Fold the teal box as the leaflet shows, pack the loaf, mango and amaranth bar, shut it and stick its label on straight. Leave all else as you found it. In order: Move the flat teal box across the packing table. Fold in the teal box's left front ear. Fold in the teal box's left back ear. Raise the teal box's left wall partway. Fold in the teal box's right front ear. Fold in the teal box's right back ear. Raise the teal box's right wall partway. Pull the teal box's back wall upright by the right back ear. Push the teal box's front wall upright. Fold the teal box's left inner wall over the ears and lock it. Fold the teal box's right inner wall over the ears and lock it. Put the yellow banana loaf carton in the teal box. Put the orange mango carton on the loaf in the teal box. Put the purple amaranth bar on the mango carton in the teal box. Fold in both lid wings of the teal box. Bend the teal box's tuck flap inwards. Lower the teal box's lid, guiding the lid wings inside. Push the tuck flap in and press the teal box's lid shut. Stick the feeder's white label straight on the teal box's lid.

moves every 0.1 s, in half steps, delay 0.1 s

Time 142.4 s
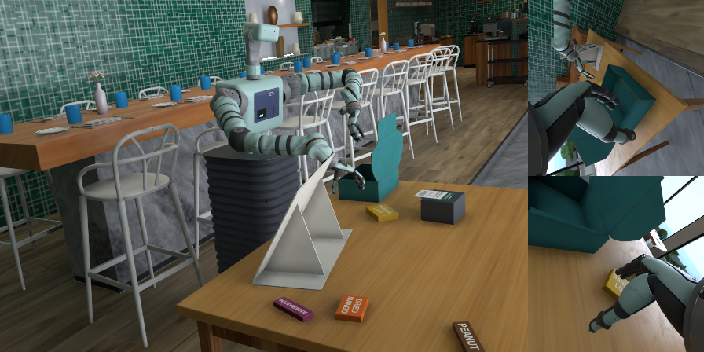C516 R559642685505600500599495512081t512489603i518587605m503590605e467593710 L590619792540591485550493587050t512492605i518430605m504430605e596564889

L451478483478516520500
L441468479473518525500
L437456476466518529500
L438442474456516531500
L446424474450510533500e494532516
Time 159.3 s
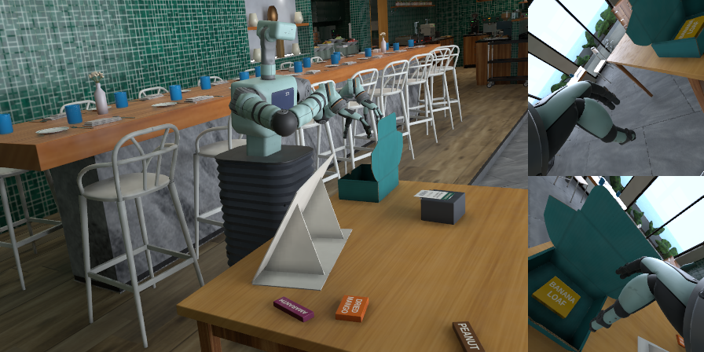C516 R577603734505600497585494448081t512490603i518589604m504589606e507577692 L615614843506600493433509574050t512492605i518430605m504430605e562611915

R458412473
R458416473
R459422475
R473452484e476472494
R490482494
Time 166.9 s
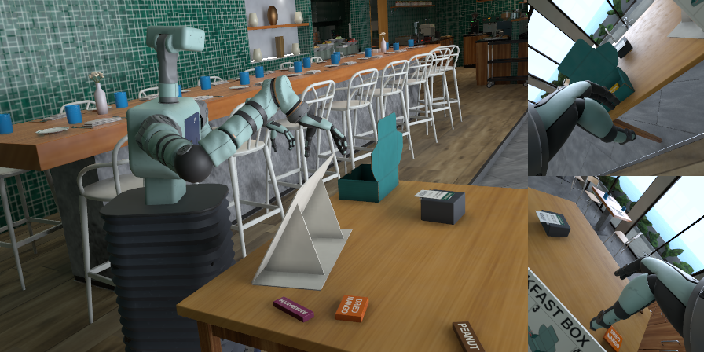C516 R531583577508599509598494479081t513491603i518584606m504588605e447574544 L506614751508600497408509537050t512492605i518430605m504430605e427610794

R520536405503506497500
R518542405503508497500
R514548408503508497500
R510554413505506497500e493536504
R504562417506506499500e496538507
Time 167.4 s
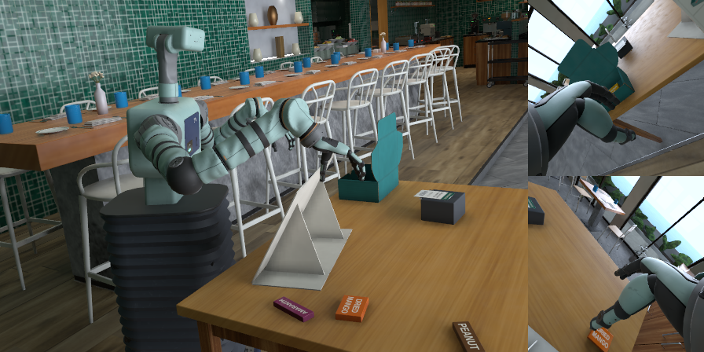C516 R537594551510599513596494473081t513491603i518584606m504588605e442580543 L506614751508600497408509537050t512492605i518430605m504430605e427610794

R501570421504508499500
R497574429504508499500
R491582438504506499500
R489586445503506497500
R486590452505508497500
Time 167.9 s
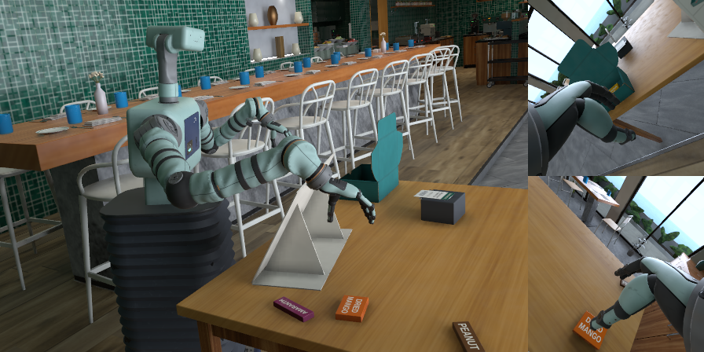C516 R537614530511598517594495468081t512491603i518584606m504588605e440590545 L506614751508600497408509537050t512492605i518430605m504430605e427610794

R482594461506508499500
R481596472504506499500
R483592482504506499500
R490556492
R496516499
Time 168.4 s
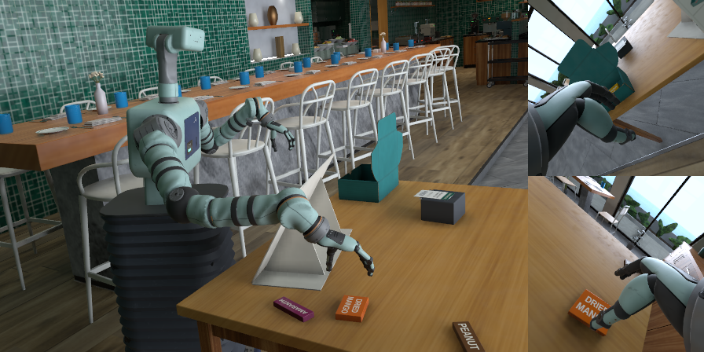C516 R533641520514597522592495462081t512491603i518585606m504588605e439600548 L506614751508600497408509537050t512492605i518430605m504430605e427610794

hold
hold
R498496500
R498504500
R498540499
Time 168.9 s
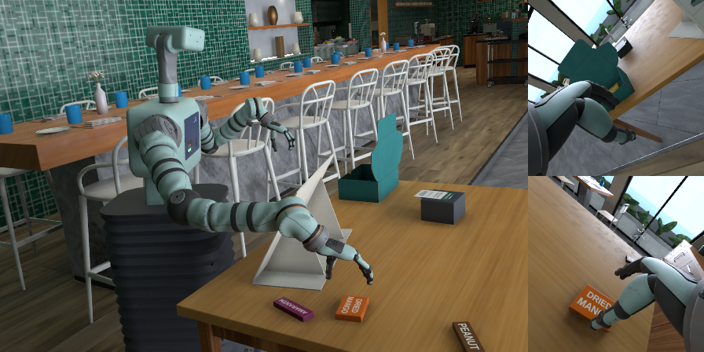C516 R533643519514597522592495461081t512491603i518585606m504588605e439601549 L506614751508600497408509537050t512492605i518430605m504430605e427610794

R497574497
R498576499
R498560500
R499530502
R498506500
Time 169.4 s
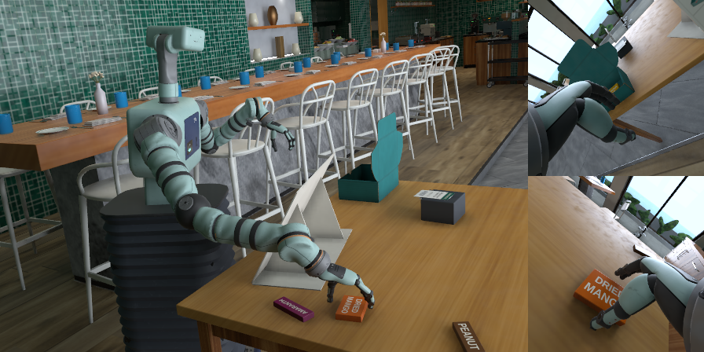C516 R533659519514597522592496461081t512491603i518585606m504588605e443606554 L506614751508600497408509537050t512492605i518430605m504430605e427610794

hold
Rt500506501i500499500m500498500
Rt500512501i500494500m500492500
Rt500515501i500491500m500488500
Rt500513500m500488500
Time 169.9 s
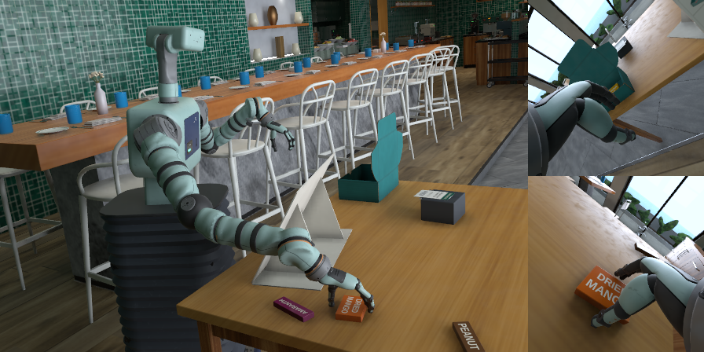C516 R533660519514597522592495461075t513496604i518583606m504585605e444606554 L506614751508600497408509537050t512492605i518430605m504430605e427610794

Rt500505500i500492499m500488500
Ri500492500m500495500
Rt500507500i500501500m499500500
Rt500514499i500501500
R499492502t501518498i500498500m500499499
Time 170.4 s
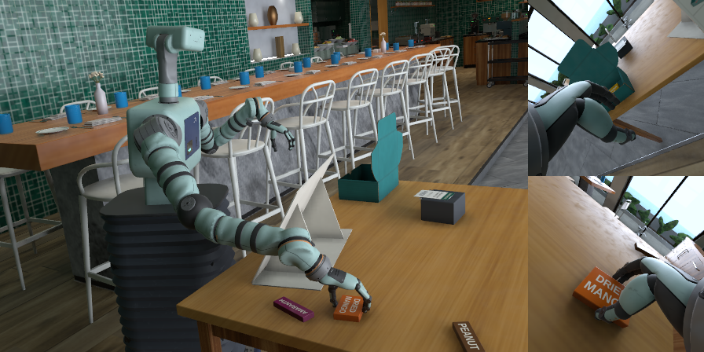C516 R533661519514597522592496461057t513504604i518573606m504574606e444606554 L506614751508600497408509537050t512492605i518430605m504430605e427610794

R499472502t501514499i500493500m500495499
R498448500i500490500m501492499
R498422500
R498408500t500512499m500493500
R496436501
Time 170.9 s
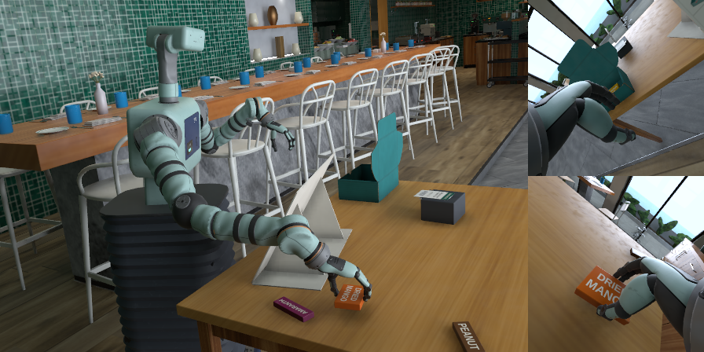C516 R533651519514597522592495461055t513508604i518576605m504576605e440604551 L506614751508600497408509537050t512492605i518430605m504430605e427610794

hold
hold
hold
R512458483
R524420465
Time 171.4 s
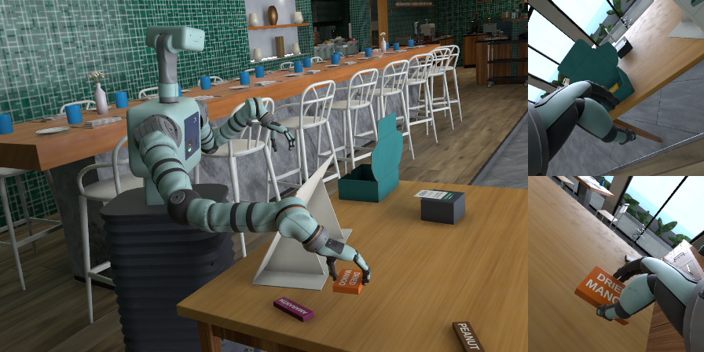C516 R533643519514597522592496461055t513508604i518575605m503576605e439601549 L506614751508600497408509537050t512492605i518430605m504430605e427610794

R528404462
R527404467
R524402471
R521400476
R518398483
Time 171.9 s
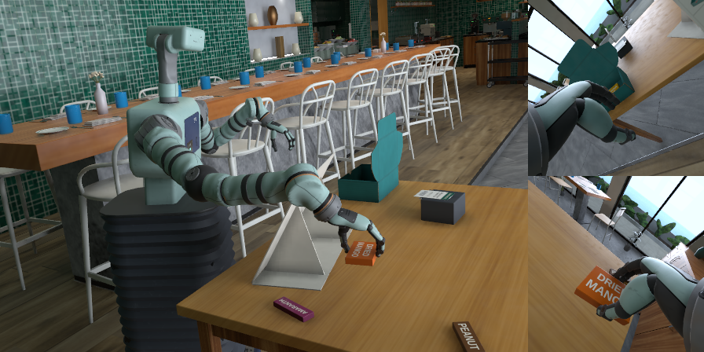C516 R540620509514597522592496461055t513508604i518575605m503576605e453585550 L506614751508600497408509537050t512492605i518430605m504430605e427610794

R514396490
R505396505
R497398519
R482404535500500498500
R468412545
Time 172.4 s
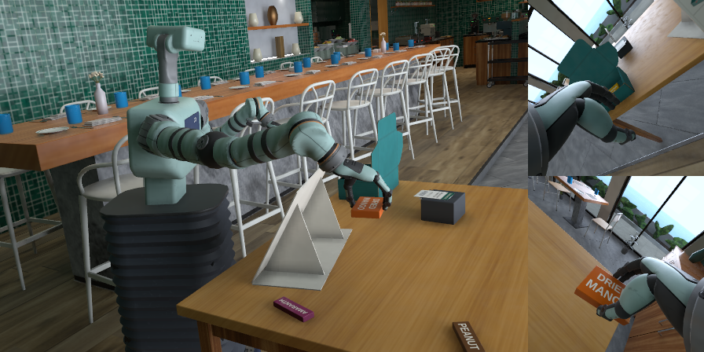C516 R544593508514597522592496461055t513508604i518575605m503576605e461567552 L506614751508600497408509537050t512492605i518430605m504430605e427610794

R452422547
R445432542
R462458528
R484486512
R497498503
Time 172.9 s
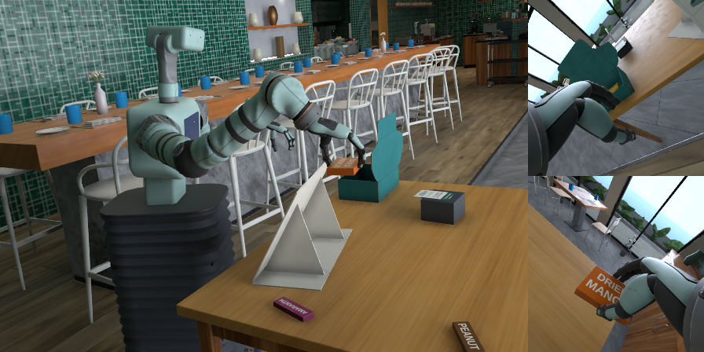C516 R533574519515597521592494461055t513508604i518575605m503576605e448570544 L506614751508600497408509537050t512492605i518430605m504430605e427610794

hold
hold
B502504500
B505512500
B508521500
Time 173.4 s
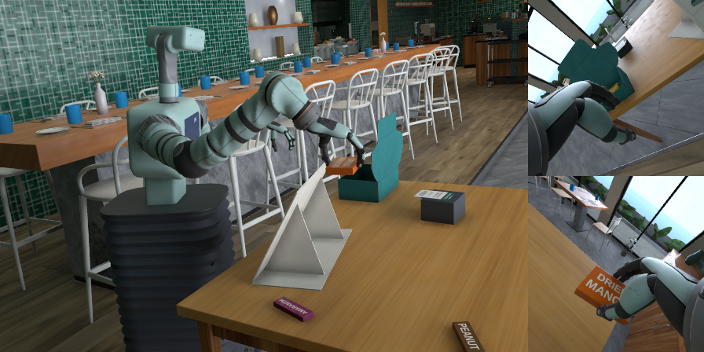C516 R533574519515596522592495461055t513508604i518575605m503576605e448570545 L506614751508600497408509537050t512492605i518430605m504430605e428610794

B511530500
Rt500513499i499493501m501495500 B515537500
B518544500
B520550500
B521555500
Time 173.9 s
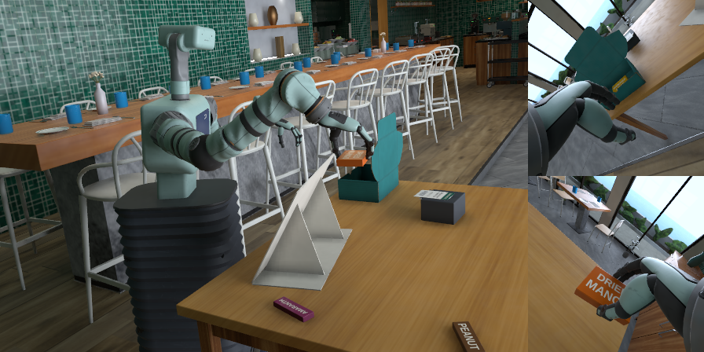C516 R542574536515596522592495461055t512508604i517576606m504576605e457570561 L515614768508600497408509537050t512492605i518430605m504430605e437610810

B523558500
B524561501
B525564501
B525564500
B525563500
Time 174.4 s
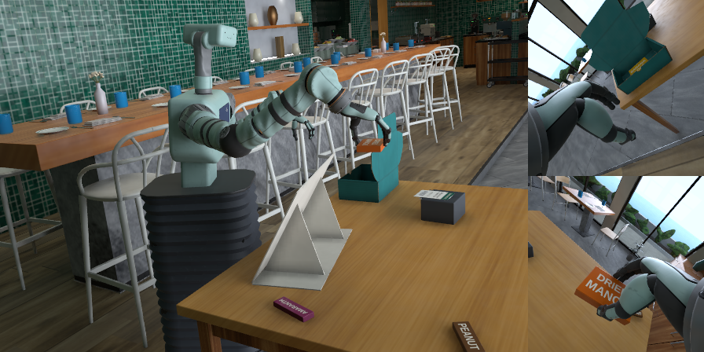C516 R559574566515596522592495461055t512508604i517576606m504576606e474570592 L532614799508600497407509537050t512492605i518430605m504430605e453610841

B524561500
B523557500
R495498497500500500500 B521552500
B518547500
B516541500
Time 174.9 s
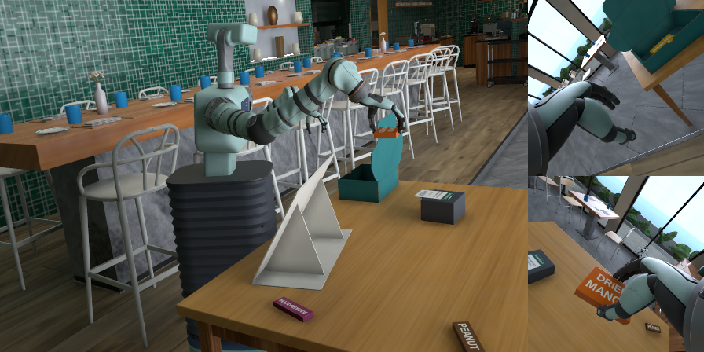C516 R576574598514597522592495461055t512508604i517576606m504576606e490570622 L549614830508600496407509537050t512492605i518430605m504430605e470610872

B513534500
B510526500
B507517500
B504509500
hold
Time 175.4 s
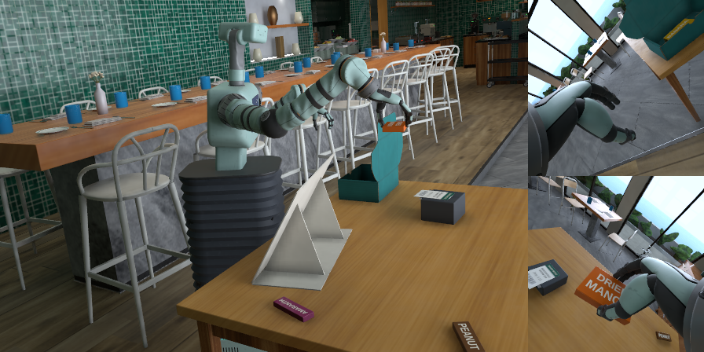C516 R585574614514597521592495461055t512508604i517576606m504576606e499570638 L557614846508600496407509537050t512492605i518430605m504430605e478610888

hold
hold
hold
hold
hold
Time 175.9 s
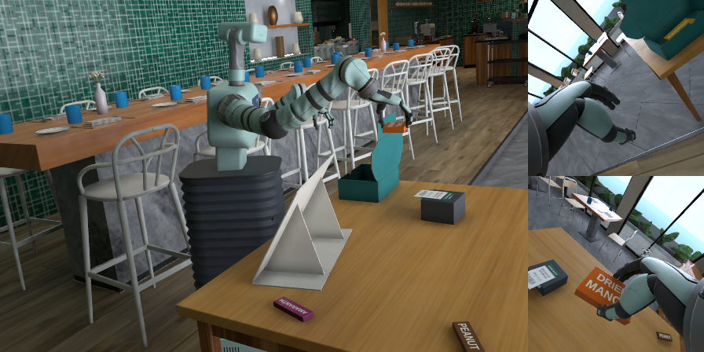C516 R584574613514596522592495461055t512508604i517576606m504576606e499570639 L557614846508600497408509537050t512492605i518430605m504430605e479610889

hold
R496496501t502513499m500494499
hold
hold
R488494526
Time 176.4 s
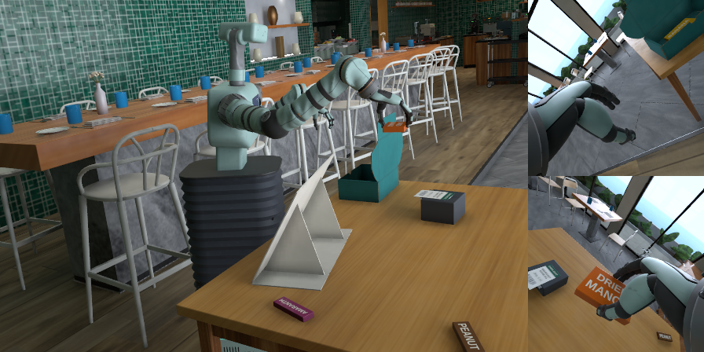C516 R585574614514597522592495461055t513508604i517576606m504576605e499570639 L557614846508600497408509537050t512492605i518430605m504430605e479610889

R473494566500502500500
R462494590500504500500
R458494599
R461494600502502500500
R465494599
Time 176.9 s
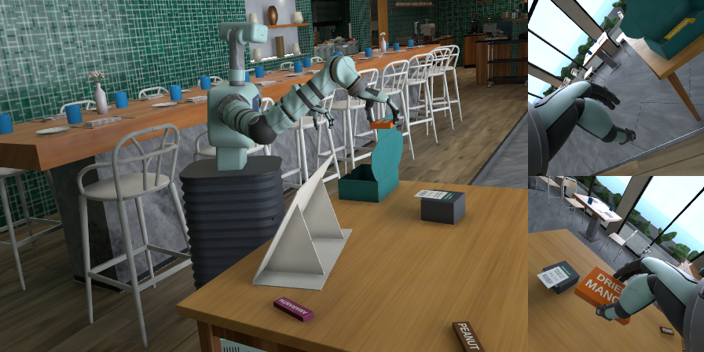C516 R578574631515597521591494459055t513508604i517576606m504576605e488573635 L557614846508600497408509537050t512492605i518430605m504430605e479610889

R467496599502502501500t499513499e476490494
R467496599502504501500e484484496
R467496599e489478497
R469496600502502500500e498476499
R471498602502502500500e511476501
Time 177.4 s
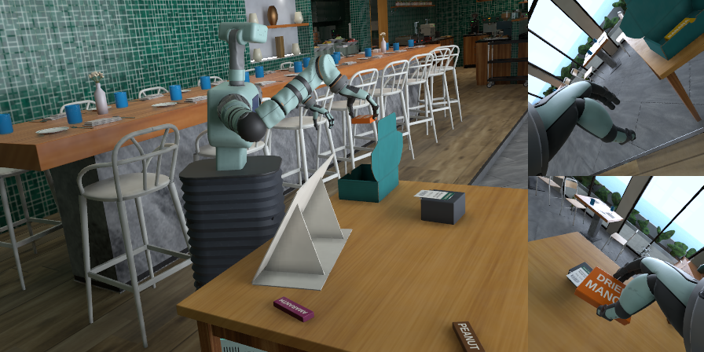C516 R569574657516597520590495456055t512508604i517576606m504576605e481569633 L558614846508600497407509537050t512492605i518430605m504430605e479610889

R473500601502502501500e524478504
R477502600502502501500e537480509
R482506601502502500500e551482516
R486512602502502500500e565486523
R492516601502502500500e577494530
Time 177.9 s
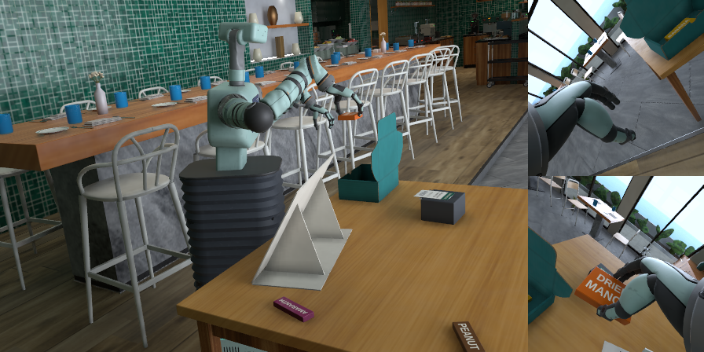C516 R563575685516597520589495454055t512508604i517576606m504576605e489563635 L558614846508600497407509537050t512492605i518430605m504430605e479610889

R500522599500502500500e585500537
R505530596500502500500e588504546
R512540590502504500500e586512555
R520550582
R528558573502502500500
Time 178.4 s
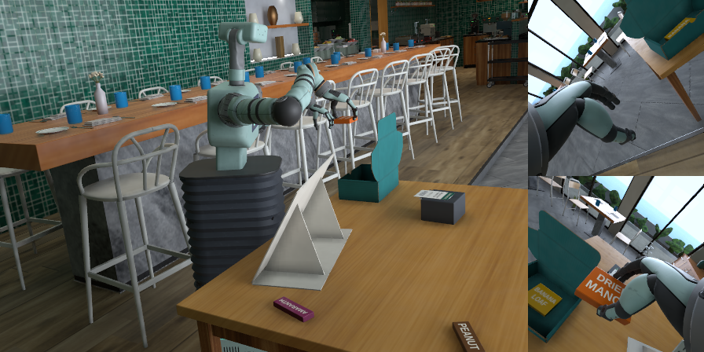C516 R564583711517597519587495451055t512508604i517576606m504576605e511563646 L558614846508600497407509537050t512492605i518430605m504430605e479610889

R533562566502502500500
R535568557502504500500
R537574549e533570552
R541578541502502500500e522578548
R542582535502504500500e515574546
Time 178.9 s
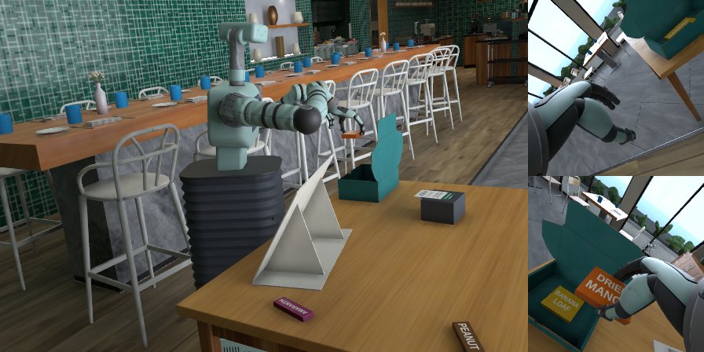C516 R573602729517597519586495449055t512508604i517576606m504576605e526575662 L558614846508600497407509537050t512492605i518430605m504430605e479610889

R543584531
R542584529500504498500
R541584525
R540586521502502500500
R530562513502502500500
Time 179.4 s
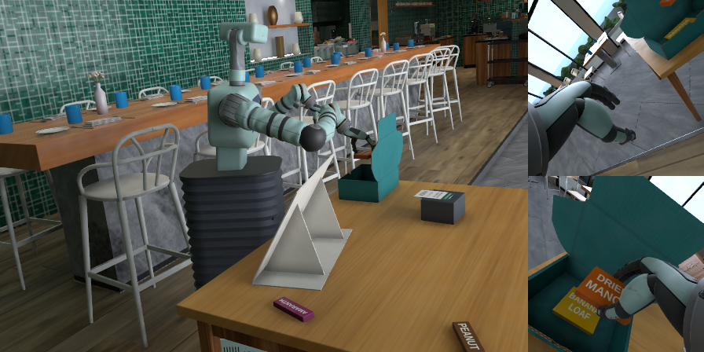C516 R585626739518597518584495446055t512508604i517576606m504576605e529592674 L558614846508600497407509537050t512492605i518430605m504430605e479610889

R513526503
R501504496
hold
hold
hold
